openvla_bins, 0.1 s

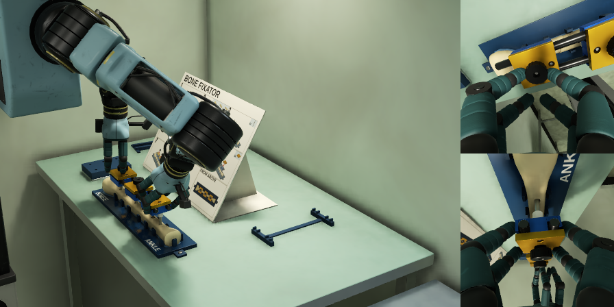R -168 110 1624, -36 57 74, -85 13 -51, 48, tips 18 -31 131, 19 34 131, -19 28 131, -19 -28 131. L -292 32 1764, -7 93 36, 20 36 -91, 21, tips 19 18 131, 19 -20 131, -19 -12 129, -19 11 128. Base. Camera 795, 0 -93 -37

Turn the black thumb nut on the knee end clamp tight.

128 128 128 128 128 128 76 128 128 128 128 128 128 128 128 128 128 127 128 129 127 131 128 169 144 14 128 128 128 128 128 128 128 128 128 128 128 128 128 128 128
